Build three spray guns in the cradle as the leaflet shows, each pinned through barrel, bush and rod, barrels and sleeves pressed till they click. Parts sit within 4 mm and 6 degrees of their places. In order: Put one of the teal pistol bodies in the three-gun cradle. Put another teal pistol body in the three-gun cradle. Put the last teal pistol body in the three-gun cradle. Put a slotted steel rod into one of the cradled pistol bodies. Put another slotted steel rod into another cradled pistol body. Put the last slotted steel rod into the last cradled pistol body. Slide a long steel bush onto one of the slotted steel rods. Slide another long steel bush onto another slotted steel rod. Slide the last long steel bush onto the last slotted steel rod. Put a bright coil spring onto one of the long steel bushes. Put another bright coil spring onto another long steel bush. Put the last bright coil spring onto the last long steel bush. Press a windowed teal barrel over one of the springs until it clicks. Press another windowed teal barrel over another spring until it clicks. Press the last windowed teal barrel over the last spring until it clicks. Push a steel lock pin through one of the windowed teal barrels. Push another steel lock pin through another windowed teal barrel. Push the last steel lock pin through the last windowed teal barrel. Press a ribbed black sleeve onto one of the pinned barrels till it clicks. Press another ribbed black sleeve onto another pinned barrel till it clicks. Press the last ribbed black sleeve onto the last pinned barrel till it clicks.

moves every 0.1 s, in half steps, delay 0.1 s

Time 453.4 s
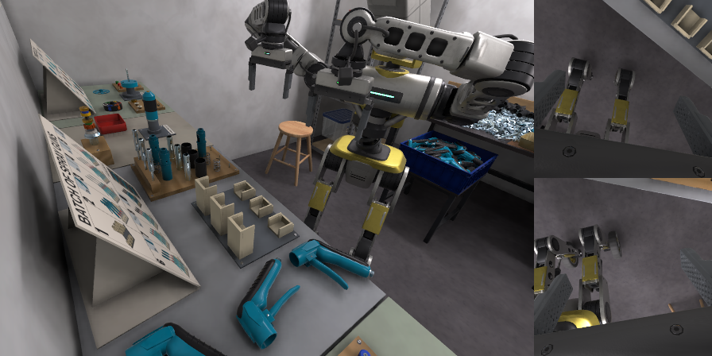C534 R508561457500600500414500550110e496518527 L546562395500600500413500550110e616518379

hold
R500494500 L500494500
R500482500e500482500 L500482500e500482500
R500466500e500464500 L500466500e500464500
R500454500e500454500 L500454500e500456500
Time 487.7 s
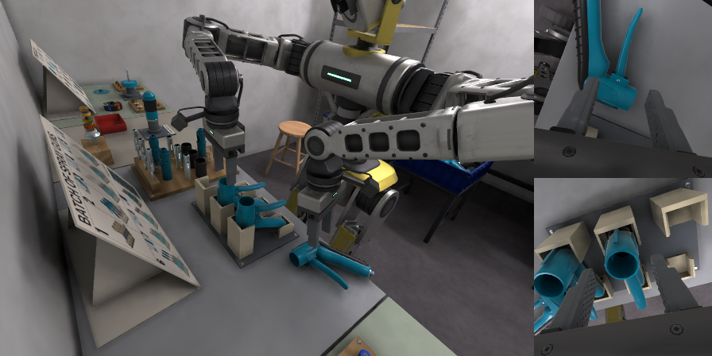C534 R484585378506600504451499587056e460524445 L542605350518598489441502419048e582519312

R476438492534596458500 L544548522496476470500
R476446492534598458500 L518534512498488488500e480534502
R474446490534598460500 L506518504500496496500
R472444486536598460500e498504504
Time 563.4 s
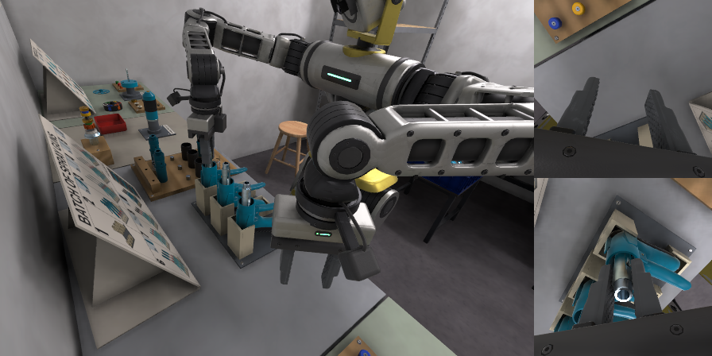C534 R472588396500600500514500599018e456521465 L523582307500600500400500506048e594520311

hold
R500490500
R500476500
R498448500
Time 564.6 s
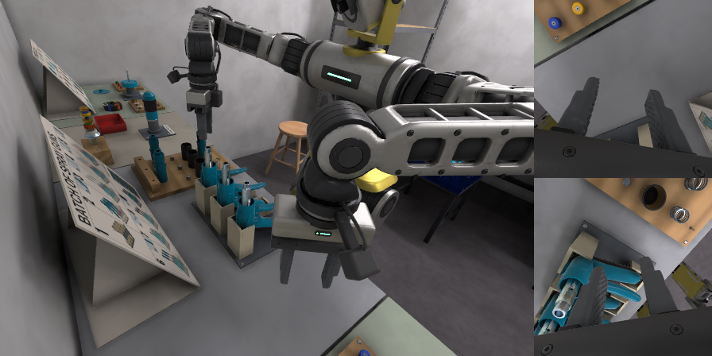C534 R466583419501600500514500599034e458522491 L523582307500600500400500506048e594520311

R477570598
R479570594500500500503
R481570588
R485560568
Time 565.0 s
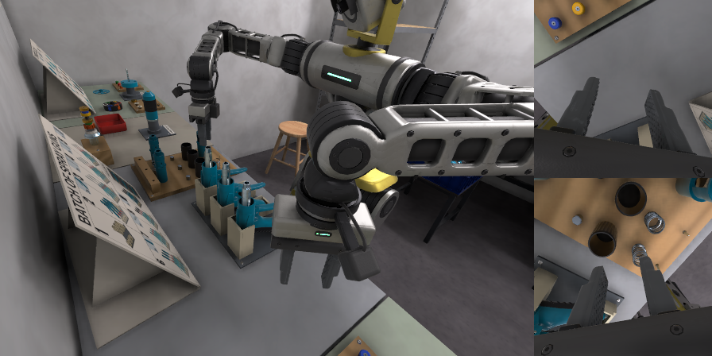C534 R461599441501600499513501599034e465532512 L523582307500600500400500506048e594520311

R492546538
R496528516
hold
hold
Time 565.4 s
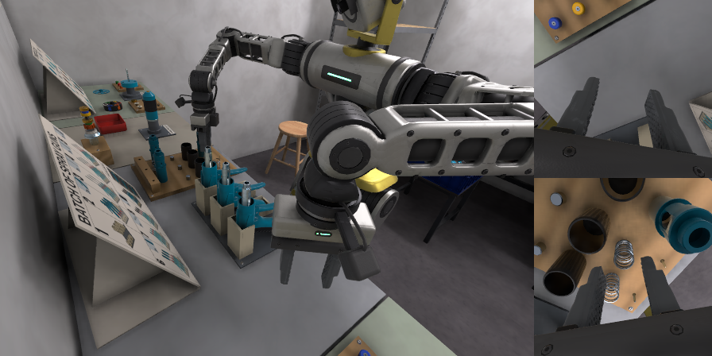C534 R459609451501600499513500599037e471535519 L523582307500600500400500505048e594520311

hold
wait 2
R500500498
hold
hold
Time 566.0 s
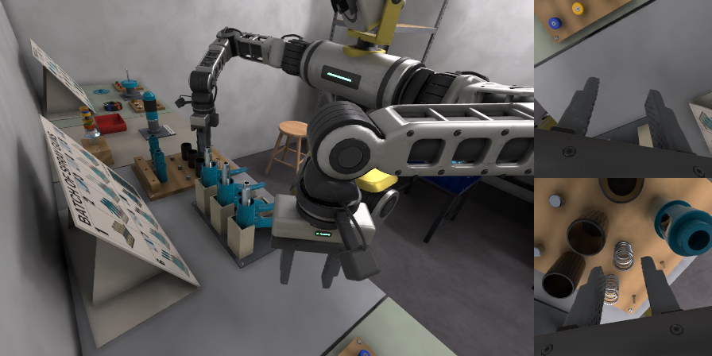C534 R459609451501600500513500599037e471535519 L523582307500600500400500506048e594520311

hold
R502514500502502502500
R504528500
R502534500
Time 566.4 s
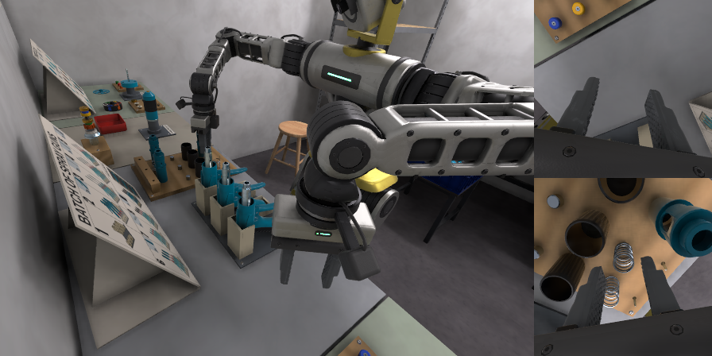C534 R459612451500600500514500599037e470535519 L523582307500600500400500506048e594520311

R500532502
R500518500
R502506500
R500500500
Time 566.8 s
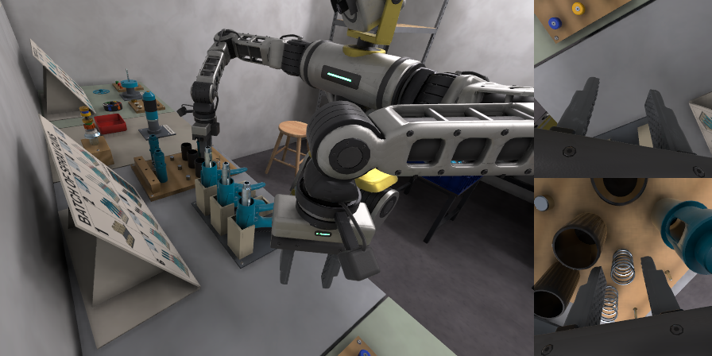C534 R459617451500600500514500599037e469537517 L523582307500600500400500506048e594520311

hold
R500500500500500502479
hold
R500500500500500500500
hold
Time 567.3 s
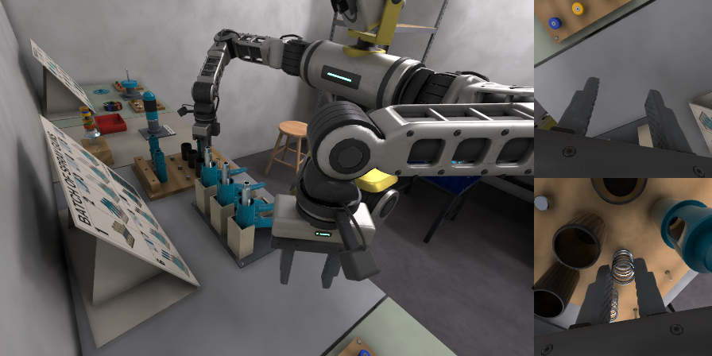C534 R459617451499600500514500599022e469537517 L523582307500600500400500506048e594520311

hold
hold
R500482500500500500490
R502462496
